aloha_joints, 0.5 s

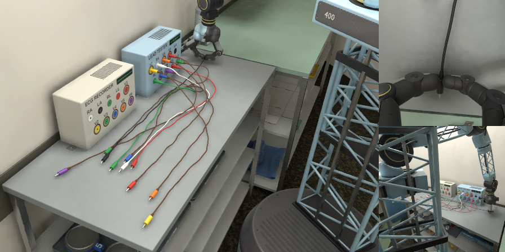R joints 77 69 -5 91 1 13 -34, 166 -701 21, -4 -12 -99, 71 -70 5, 2, tips 0 -15 157, 30 126 155, 0 11 159, -30 127 155. Torso joints 755. Base. Camera 1052 678 790, -42 -70 -57, -87 49 4
[1.337, 1.203, -0.079, 1.595, 0.024, 0.235, -0.600, 0.02, 0.000, -0.015, 0.157, 0.030, 0.126, 0.155, 0.000, 0.011, 0.159, -0.030, 0.127, 0.155, 0.755, 0.000, 0.000, 0.000]

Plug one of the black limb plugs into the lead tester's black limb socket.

[1.420, 1.096, -0.018, 1.735, -0.102, 0.186, -0.776, 0.00, 0.000, 0.003, 0.145, 0.030, 0.127, 0.156, 0.000, -0.018, 0.138, -0.030, 0.127, 0.155, 0.755, 0.000, 0.000, 0.000]
